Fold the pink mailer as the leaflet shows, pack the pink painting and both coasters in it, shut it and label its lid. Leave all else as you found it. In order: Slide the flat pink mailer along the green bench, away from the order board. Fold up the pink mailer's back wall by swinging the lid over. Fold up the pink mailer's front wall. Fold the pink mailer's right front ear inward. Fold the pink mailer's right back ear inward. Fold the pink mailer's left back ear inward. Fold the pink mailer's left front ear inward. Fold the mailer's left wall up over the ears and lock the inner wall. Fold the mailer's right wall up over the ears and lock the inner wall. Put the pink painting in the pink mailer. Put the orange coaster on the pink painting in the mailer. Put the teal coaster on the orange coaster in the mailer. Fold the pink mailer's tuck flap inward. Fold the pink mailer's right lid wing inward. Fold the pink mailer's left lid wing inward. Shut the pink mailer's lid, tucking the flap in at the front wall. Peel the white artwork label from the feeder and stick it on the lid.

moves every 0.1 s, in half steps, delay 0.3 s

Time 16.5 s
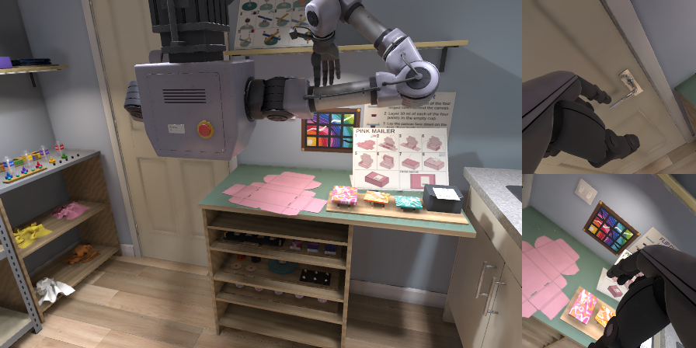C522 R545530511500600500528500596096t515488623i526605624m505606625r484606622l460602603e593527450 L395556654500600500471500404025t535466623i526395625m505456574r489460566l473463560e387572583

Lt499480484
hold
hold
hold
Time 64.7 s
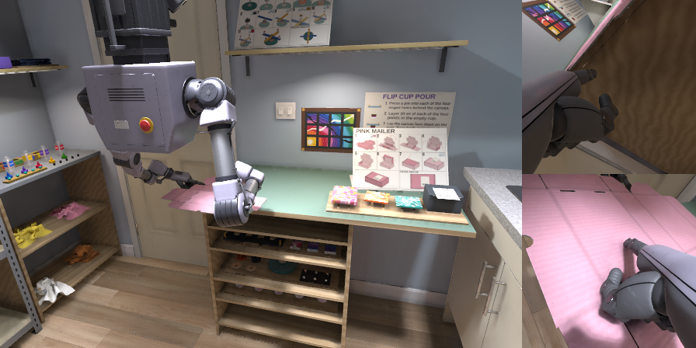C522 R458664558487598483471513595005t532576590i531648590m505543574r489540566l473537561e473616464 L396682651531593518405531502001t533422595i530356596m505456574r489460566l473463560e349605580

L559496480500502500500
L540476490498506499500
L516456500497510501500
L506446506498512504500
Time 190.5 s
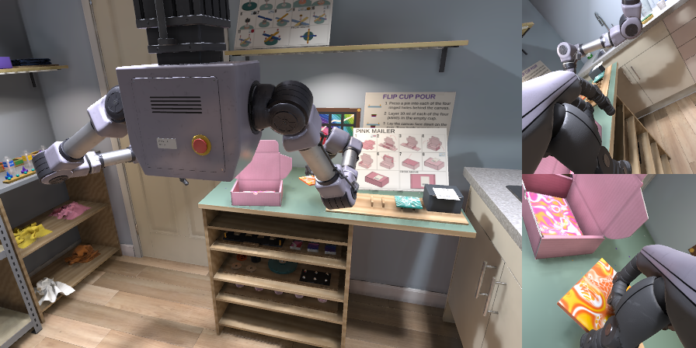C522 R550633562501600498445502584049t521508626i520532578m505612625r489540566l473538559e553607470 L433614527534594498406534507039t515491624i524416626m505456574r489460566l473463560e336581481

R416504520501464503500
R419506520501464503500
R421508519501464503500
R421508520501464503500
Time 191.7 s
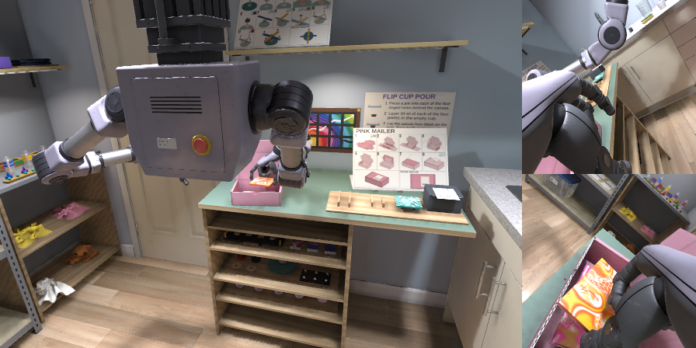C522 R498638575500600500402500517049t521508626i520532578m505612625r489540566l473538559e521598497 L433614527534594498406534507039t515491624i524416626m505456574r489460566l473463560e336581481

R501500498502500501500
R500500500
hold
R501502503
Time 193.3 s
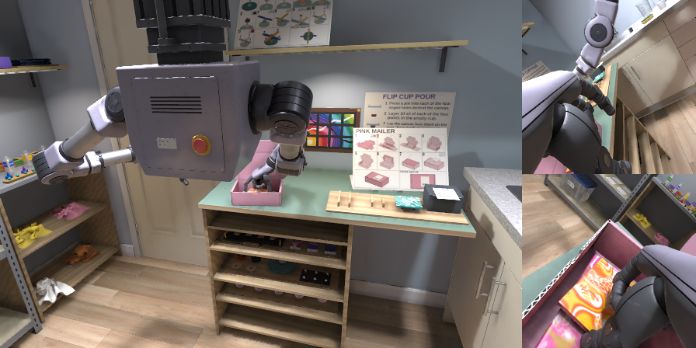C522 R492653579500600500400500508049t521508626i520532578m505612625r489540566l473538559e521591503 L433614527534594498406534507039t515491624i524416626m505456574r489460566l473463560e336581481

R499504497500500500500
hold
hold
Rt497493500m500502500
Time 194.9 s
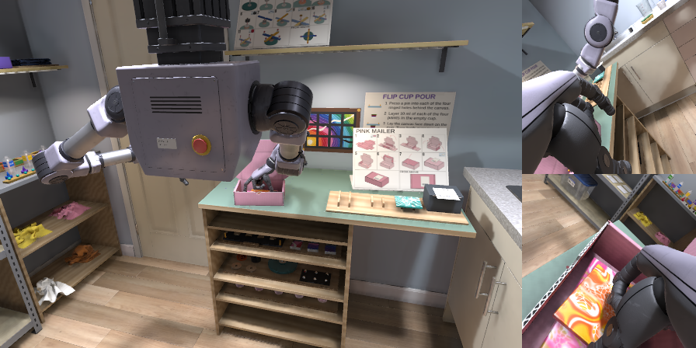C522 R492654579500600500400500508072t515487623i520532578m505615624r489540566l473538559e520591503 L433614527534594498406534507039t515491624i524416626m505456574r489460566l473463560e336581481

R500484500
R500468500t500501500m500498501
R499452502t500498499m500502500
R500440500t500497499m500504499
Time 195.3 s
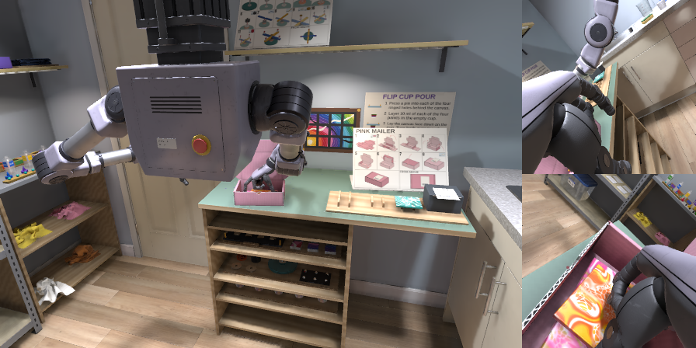C522 R492654579500600500400500508073t515485622i520532578m505612624r489540566l473538559e520591503 L433614527534594498406534507039t515491624i524416626m505456574r489460566l473463560e336581481

R505434491500502500500t500499500
R516438484497506501500
R548462483497514501500t500499500m500501500
R583488486496522500500t500499500m500501500
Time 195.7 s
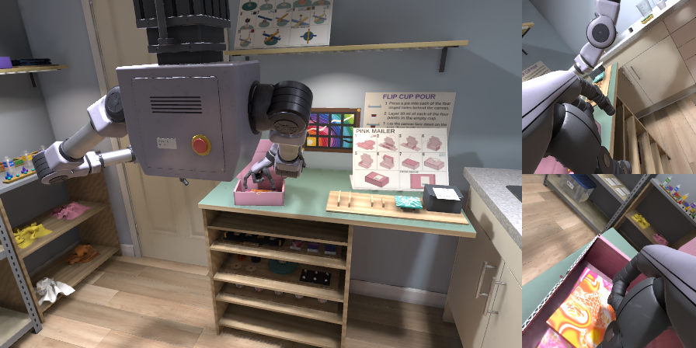C522 R492644579500600500400500508072t514485622i520532578m505612625r489540566l473538559e519593502 L433614527534594498406534507039t515491624i524416626m505456574r489460566l473463560e335581481

R600502488496526500500
R601504491496528500500
R602504489496528500500
R602502488496528500500
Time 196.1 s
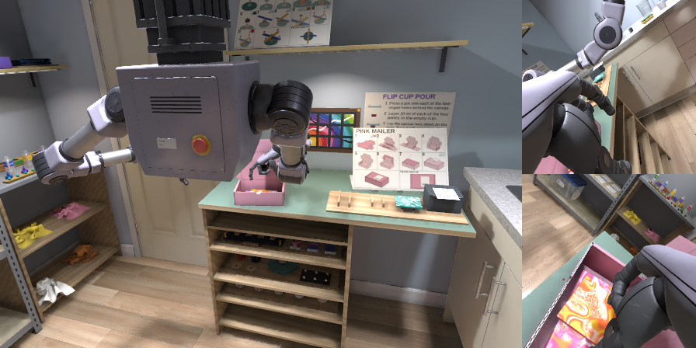C522 R502635575500600499402501518075t514484622i520532578m505615624r489540566l473538559e524597497 L433614527534594498406534507039t515491624i524416626m505456574r489460566l473463560e335581481

R601502487498528499500
R602504485498530499500
R600506484498530499500
R600504484498530499500
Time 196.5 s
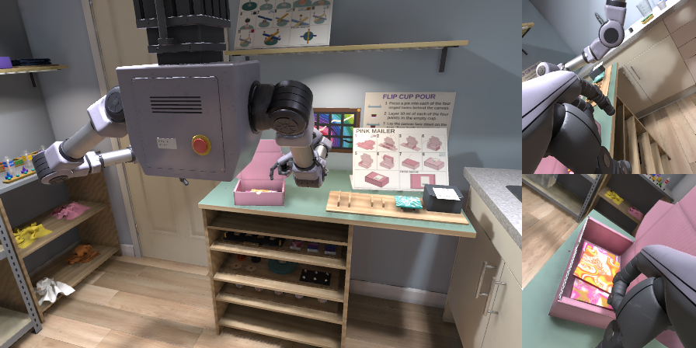C522 R524636573499600496408501538075t514484622i520532578m505615624r489540566l473538559e537599492 L433614527534594498406534507039t515491624i524416626m505456574r489460566l473463560e335581481

R598504483498530499500
R597504480500530500500
R598504478501530498500
R599504477501530498500
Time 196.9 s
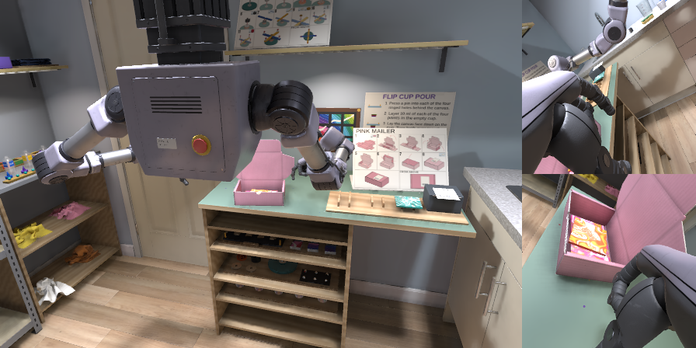C522 R546637570498600494418502558075t514484621i520532578m505615624r489540566l473538559e550599485 L433614527534594498406534507039t515491624i524416626m505456574r489460566l473463560e335581481

R598504478500530500500
R600502475500532500500
R596502475501532498500
R597504473501532498500
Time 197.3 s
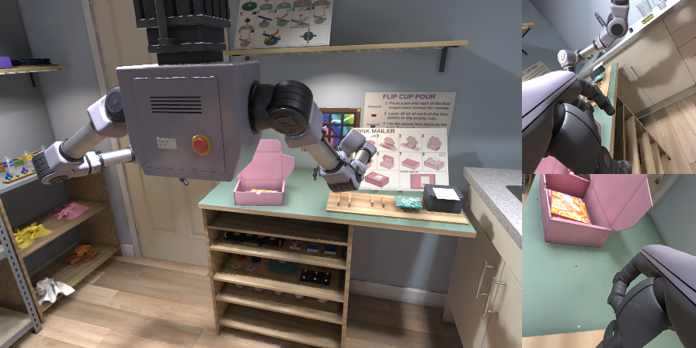C522 R567637565497600495433502574075t514484621i520532578m505615624r489540566l473538559e561597478 L433614527534594498406534507039t515491624i524416626m505456574r489460566l473463560e335581481

R599504472501532498500
R600502470502532496500
R596502470500532496500
R594502469499532497500
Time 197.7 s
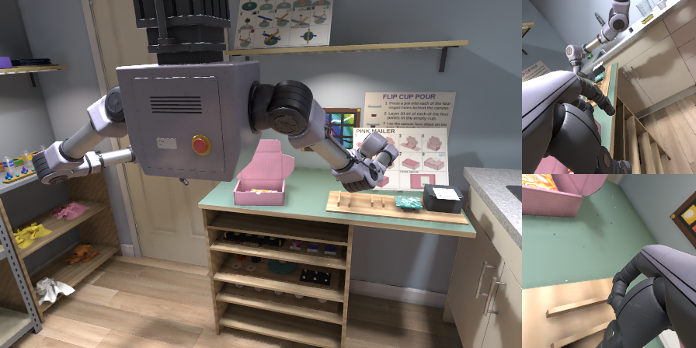C522 R588638560496600496453502588075t514484621i520532578m505615624r489540566l473538559e570593471 L433614527534594498406534507039t515491624i524416626m505456574r489460566l473463560e335581481

R594502469501532498500
R597502469502534496500
R597500469502534496500
R594500469502534496500
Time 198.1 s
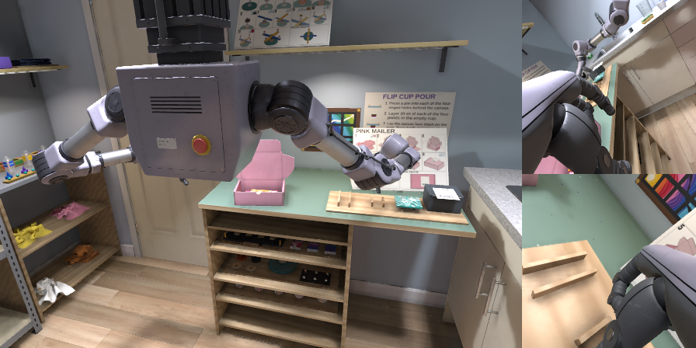C522 R609638553497600497475502597075t514484621i520532578m505615624r489540566l473538559e577589466 L433614527534594498406534507039t515491624i524416626m505456574r489460566l473463560e335581481

R596500466503534495500
R585500469501530494500
R554500480500520496500
R519500494
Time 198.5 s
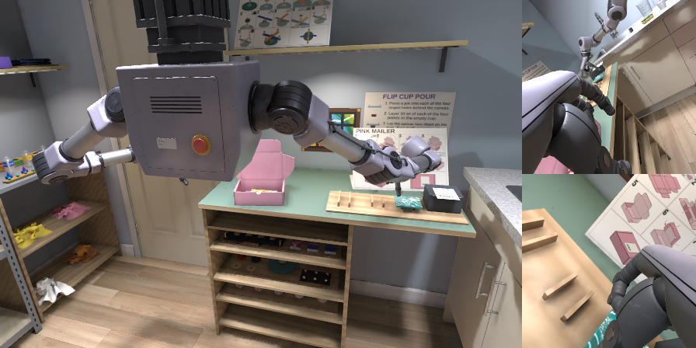C522 R630639546497600499501501600075t514484621i520532578m505615624r489540566l473538559e583583463 L433614527534594498406534507039t515491624i524416626m505456574r489460566l473463560e335581481

hold
hold
R500500500500500500500
hold
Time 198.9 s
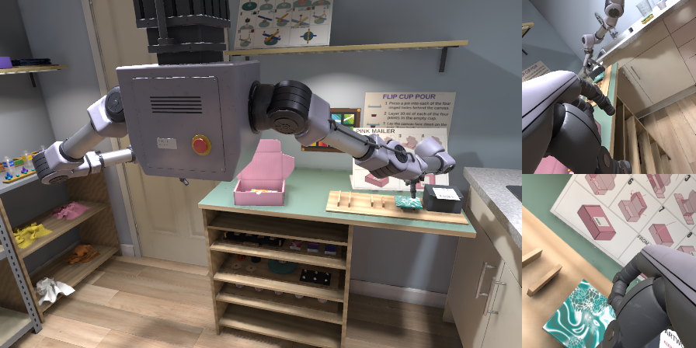C522 R642639542500600500516500599075t514484621i520532578m505615624r489540566l473538559e585579463 L433614527534594498406534507039t515491624i524416626m505456574r489460566l473463560e336581481

R500516500
R499542497
R497554496
R499548497
R503532499
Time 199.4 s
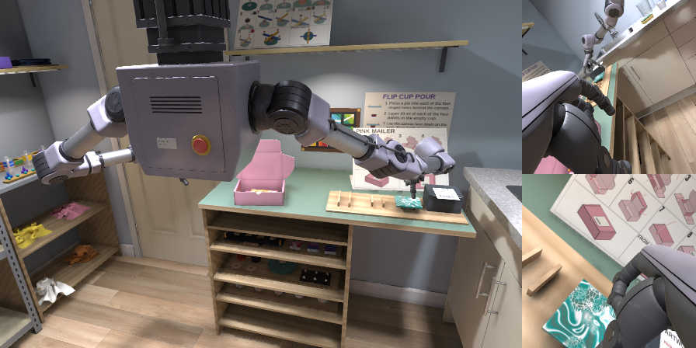C522 R642640542500600500516500599075t514484622i520532578m505615624r489540566l473538559e585579463 L433614527534594498406534507039t515491624i524416626m505456574r489460566l473463560e336581481

R500526500
R499518502
R500508500
hold
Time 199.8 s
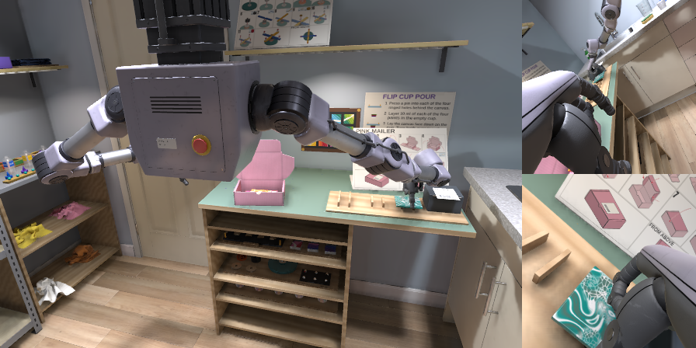C522 R642650541500600500515500599075t514484622i520532578m505615624r489540566l473538559e584578468 L433614527534594498406534507039t515491624i524416626m505456574r489460566l473463560e336581481

hold
R500500500
Rt501511503m500491502
Rt502517504
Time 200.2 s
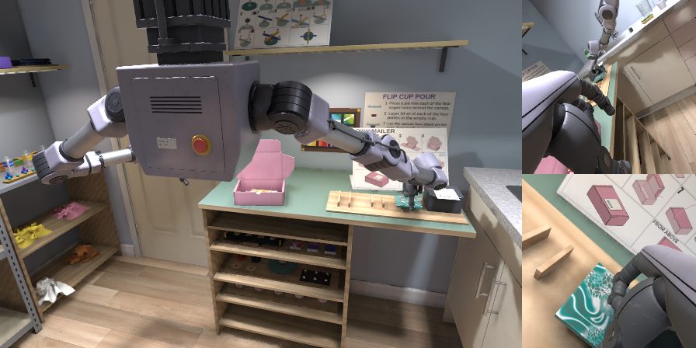C522 R642652541500600500515500599075t514484622i520532578m505615624r489540566l473538559e583577471 L433614527534594498406534507039t515491624i524416626m505456574r489460566l473463560e336581481

Rt502516504m500491502
Rt502514501m500491501
Rt501512500m500491501
Rt501512500
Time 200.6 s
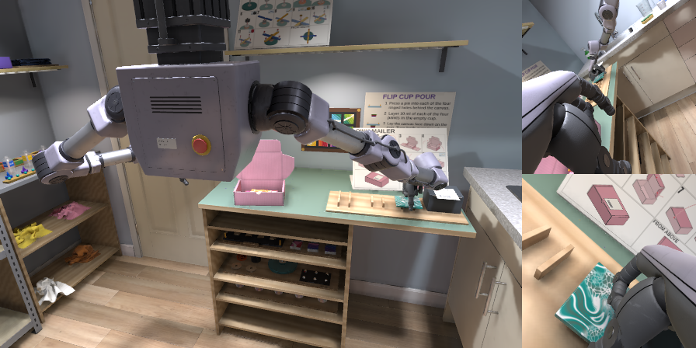C522 R642652541500600500515500599058t516496625i520532578m505607626r489540566l473538559e583577471 L433614527534594498406534507039t515491624i524416626m505456574r489460566l473463560e336581481

Rt501519500
Rt501520500
hold
Rt500515500m500487502
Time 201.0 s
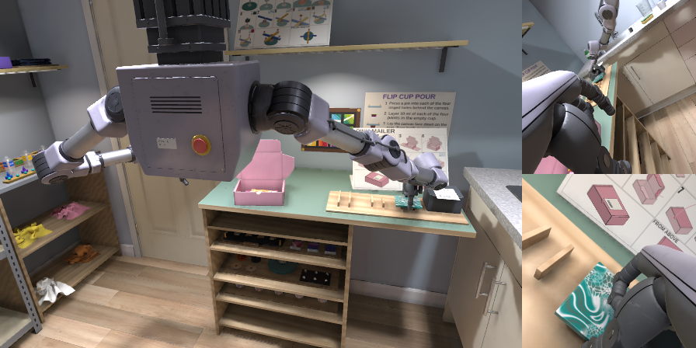C522 R642652541500600500515500599053t517502625i520532578m505606626r489540566l473538559e583577471 L433614527534594498406534507039t515491624i524416626m505456574r489460566l473463560e336581481

Rm500485502
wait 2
R502480501
R499458502
R489448503500496500500
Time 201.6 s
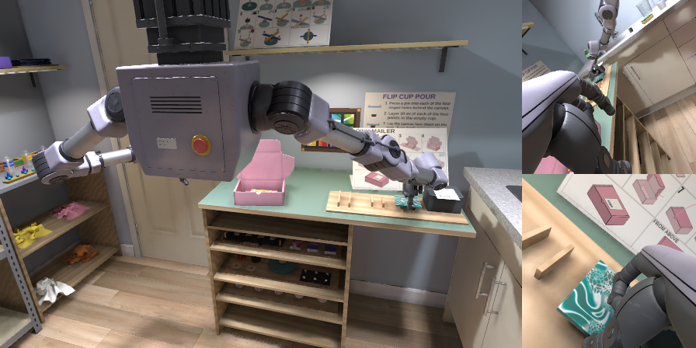C522 R642652541500600500515500599050t518506625i520532578m505610625r489540566l473538559e583577471 L433614527534594498406534507039t515491624i524416626m505456574r489460566l473463560e336581481

R472450510500490500500
R446464520501480503500
R424482527501472503500
R409494533499468502500
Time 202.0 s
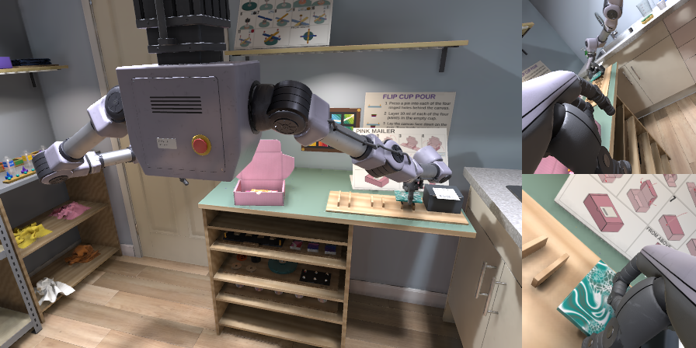C522 R641645542500600500515500599050t518506625i520532578m505610625r489540566l473538559e584580465 L433614527534594498406534507039t515491624i524416626m505456574r489460566l473463560e336581481

R406496535499466502500
R407494533499466502500
R407494533501468503500
R408494532501468503500
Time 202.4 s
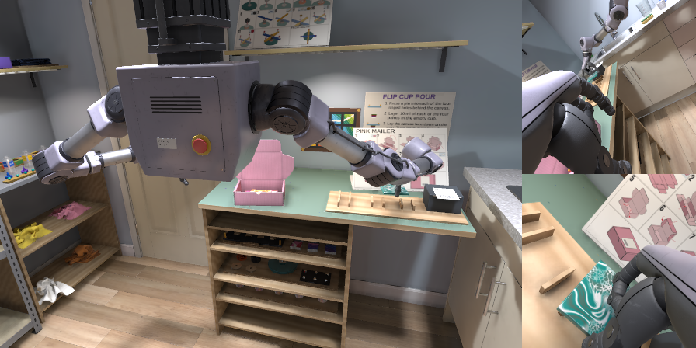C522 R626640547500600499496501600050t518506625i520532578m505610625r489540566l473538559e582586461 L433614527534594498406534507039t515491624i524416626m505456574r489460566l473463560e336581481

R405494532499468502500
R406494531500468500500
R406494531502468501500
R407496529501470503500
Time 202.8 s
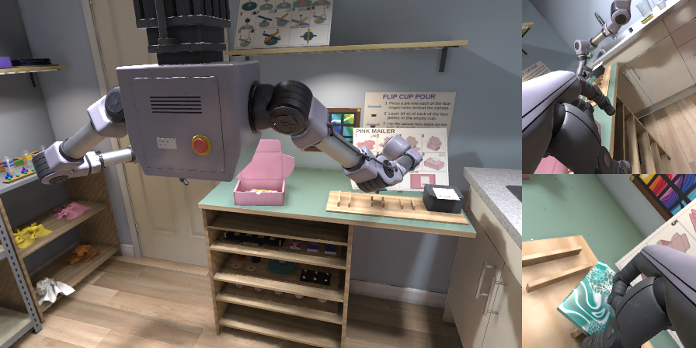C522 R606639554499600499472501596050t518506625i520532578m505610625r489540566l473538559e576591464 L433614527534594498406534507039t515491624i524416626m505456574r489460566l473463560e336581481

R404494530499470502500
R403494527500470500500
R406494526502470501500
R407496524502470501500
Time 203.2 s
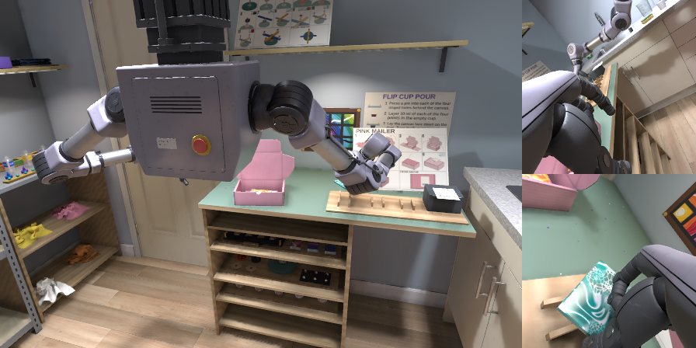C522 R586638560499600499451500587050t518506625i520532578m505610625r489540566l473538559e569595469 L433614527534594498406534507039t515491624i524416626m505456574r489460566l473463560e336581481

R405494524502470501500
R404496521500470500500
R402496522500470500500
R402498522499470502500
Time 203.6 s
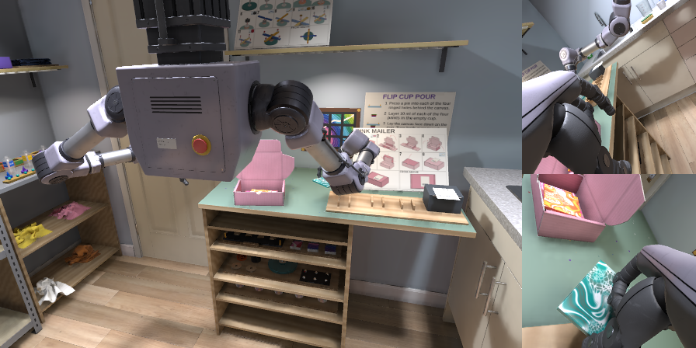C522 R565637566500600500432500573050t518506625i520532578m505610625r489540566l473538559e560598477 L433614527534594498406534507039t515491624i524416626m505456574r489460566l473463560e336581481

R403498520499470502500
R404500518500470500500
R405502516502470501500
R403502515501470503500
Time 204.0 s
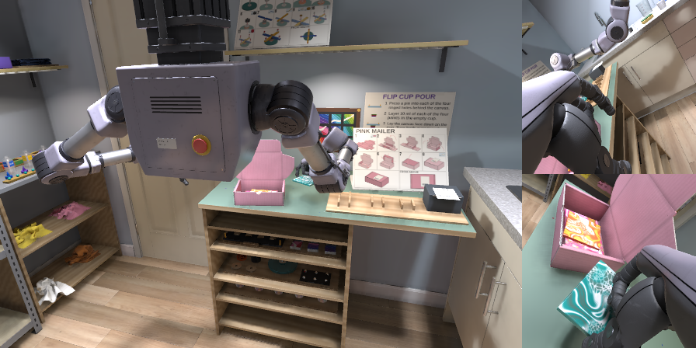C522 R544636571500600500417500557050t518506625i520532578m505610625r489540566l473538559e549600484 L433614527534594498406534507039t515491624i524416626m505456574r489460566l473463560e336581481

R401502514499470502500
R403504511500470500500
R401506510500468500500
R401508510500468500500
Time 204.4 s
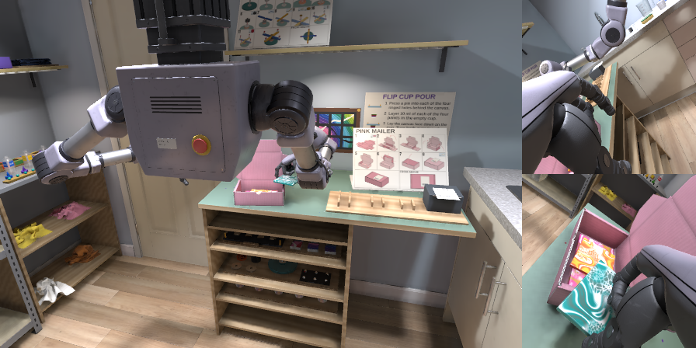C522 R523636574499600500407499537050t518506625i520532578m505610625r489540566l473538559e537599492 L433614527534594498406534507039t515491624i524416626m505456574r489460566l473463560e336581481

R408508509500472500500
R443504505500484500500
R481500501500494500500
hold
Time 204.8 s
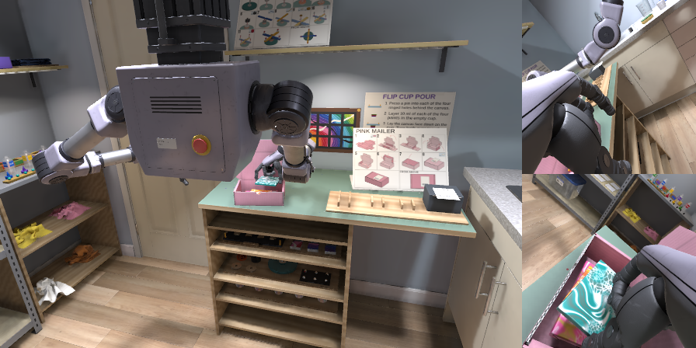C522 R502638577500600499401500514050t518506625i520532578m505610625r489540566l473538559e524596499 L433614527534594498406534507039t515491624i524416626m505456574r489460566l473463560e336581481

hold
R499520506
R496540511500502500500
R497544510
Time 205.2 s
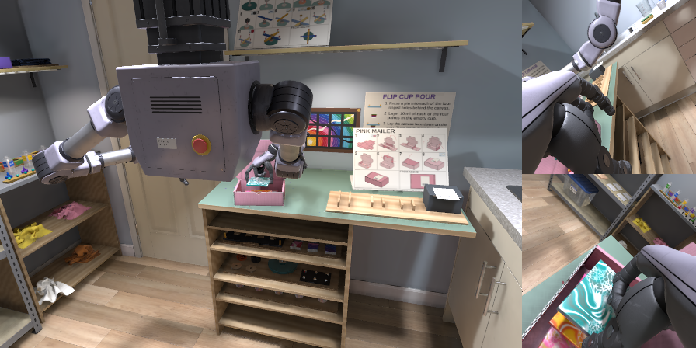C522 R495638577500600499400500506050t518506625i520532578m505610625r489540566l473538559e520593501 L433614527534594498406534507039t515491624i524416626m505456574r489460566l473463560e336581481

R498540504
R500534500
R500528500
R502524501
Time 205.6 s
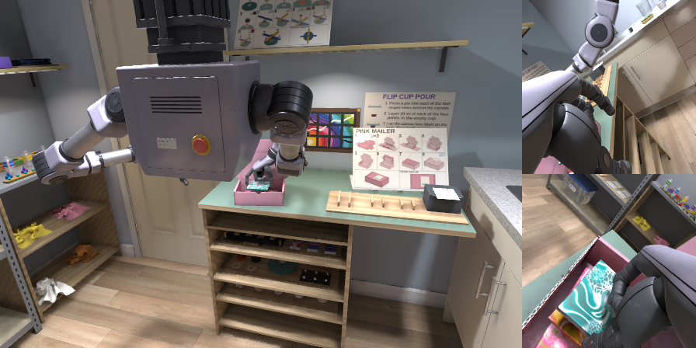C522 R494645579500600499400500507050t518506625i520532578m505610625r489540566l473538559e521592503 L433614527534594498406534507039t515491624i524416626m505456574r489460566l473463560e336581481

R500520500
R500512500
hold
hold
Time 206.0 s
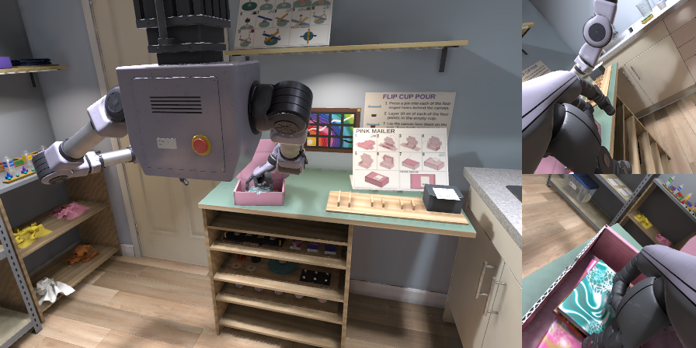C522 R494651579500600499400500507050t518506625i520532578m505610625r489540566l473538559e521590504 L433614527534594498406534507039t515491624i524416626m505456574r489460566l473463560e336581481

hold
Rt498498501m500505499
Rt497496501m500507498
Rm500508498
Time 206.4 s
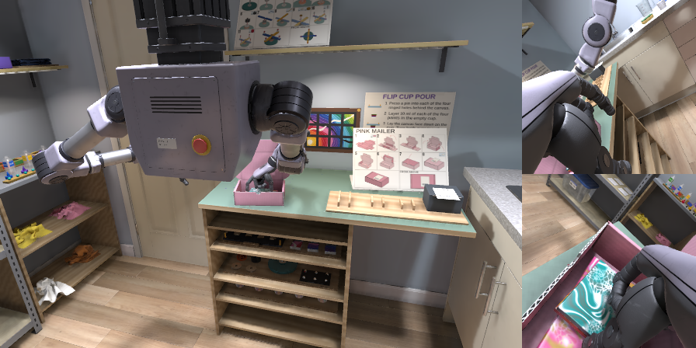C522 R494653579500600500400500507050t518506625i520532578m505610625r489540566l473538559e522590504 L433614527534594498406534507039t515491624i524416626m505456574r489460566l473463560e336581481

Rt498491499m500504499
Rt498486496m500499500
Rt498484495m500497501
hold
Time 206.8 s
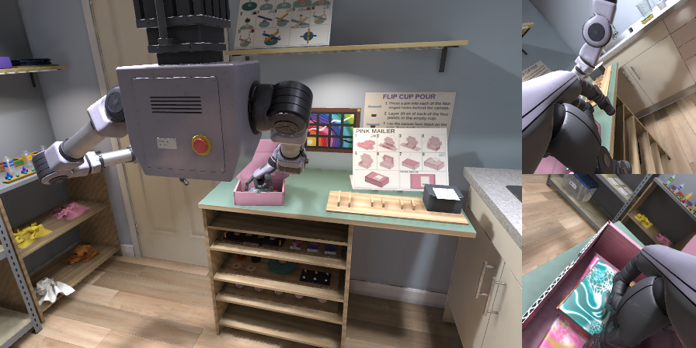C522 R494653579500600499400500507058t515502626i520532578m505617623r489540566l473538559e522590504 L433614527534594498406534507039t515491624i524416626m505456574r489460566l473463560e336581481

hold
hold
Rt500501500
Rt500501501
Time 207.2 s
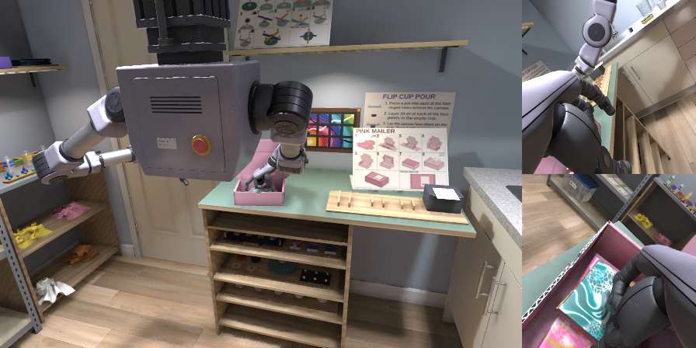C522 R494653579500600499400500507073t513485622i520532578m505615624r489540566l473538559e522590504 L433614527534594498406534507039t515491624i524416626m505456574r489460566l473463560e336581481

hold
R500498500t500499500
R500486500
R500470500
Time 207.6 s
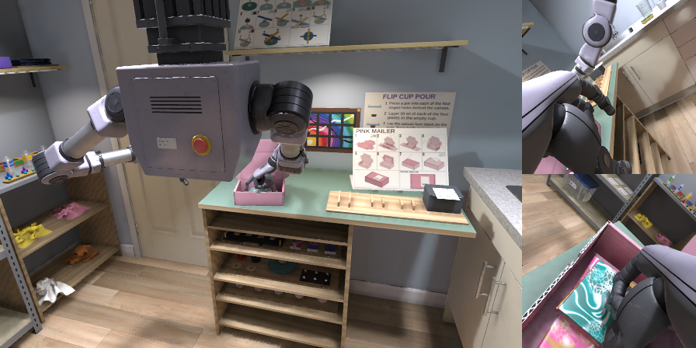C522 R494653579500600500400500507073t513485622i520532578m505615624r489540566l473538559e522590504 L433614527534594498406534507039t515491624i524416626m505456574r489460566l473463560e336581481

R500454500
R499442497
R501436485
R507436470
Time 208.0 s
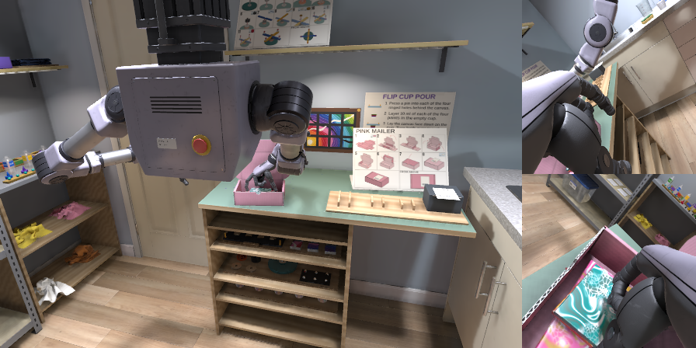C522 R494648579500600500400500507074t513484622i520532578m505615624r489540566l473538559e521591503 L433614527534594498406534507039t515491624i524416626m505456574r489460566l473463560e336581481

R521454445
R533470431
R523488449
R510496482
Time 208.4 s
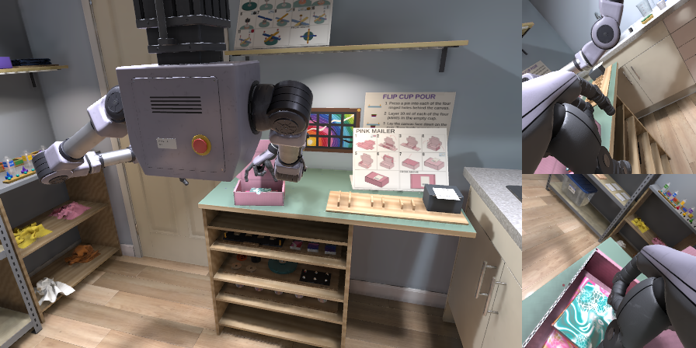C522 R495635575500600500400500507074t513484622i520532578m505615624r489540566l473538559e519595500 L433614527534594498406534507039t515491624i524416626m505456574r489460566l473463560e336581481

hold
hold
R501502498
hold
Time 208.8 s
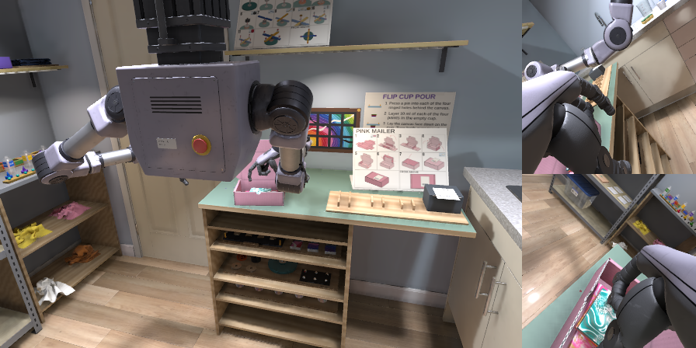C522 R499632566500600500400500507074t513484622i520532578m505615624r489540566l473538559e520602492 L433614527534594498406534507039t515491624i524416626m505456574r489460566l473463560e336581481

Ri500500504m500499500
Rt500501500i500507525m500482501
Rt501502501i502534545m500448489
Rt502503501i505564539m500436464
Ri505560518m500455454
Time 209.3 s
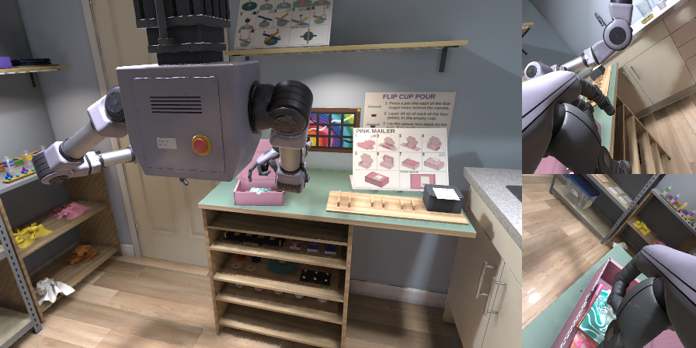C522 R499632566500600500400500507073t513484622i520532582m505613624r489540566l473538559e520602492 L433614527534594498406534507039t515491624i524416626m505456574r489460566l473463560e336581481

Rm500482468
Ri502514497
Rm500498493
hold
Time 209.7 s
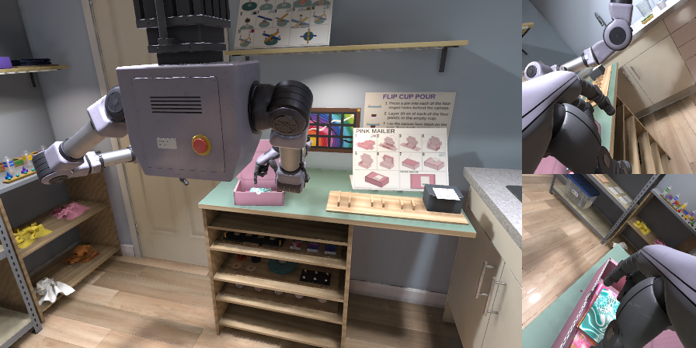C522 R499632566500600499400500507068t515488623i525596627m505546585r489540566l473538559e520602492 L433614527534594498406534507039t515491624i524416626m505456574r489460566l473463560e336581481

R500498500499502502500t500508502i499495501m500500496 L502500501t500498500i500502500
R508492502497512510500t500511502i499491501 L515506506498496499500t500495500i499505500
R519486503492522519500t500513501i499489501 L530512512496492500500t500492500i499508500
R528482504489526524500t500512500i499490500 L539516512496490500500t500490500i499510500
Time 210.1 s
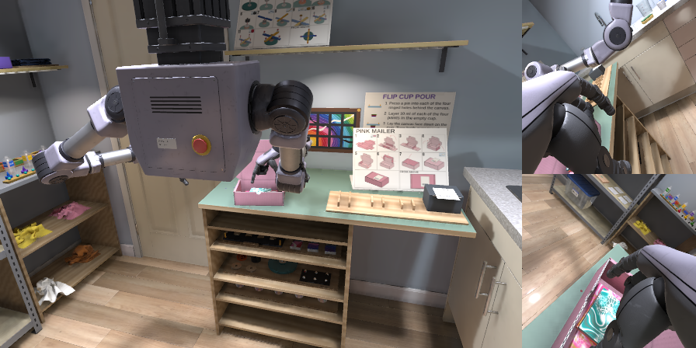C522 R499632566500600499400500507070t515488623i526604625m505543575r489540566l473538559e520602492 L433614527534594498406534508039t515491624i524416626m505456574r489460566l473463560e336581481

R525480504491526525500t500511500i499490500 L538516514495488502500t500490500i499511500
R522480501491526525500t500510500i499490500 L536516513495490502500t500492500i499511500
R523480499488528526500t500510500i499490500 L538514514495490502500t500492500i499505500
R523480499488526526500t500511500i499490500 L538514514495490502500t500496501i500503500
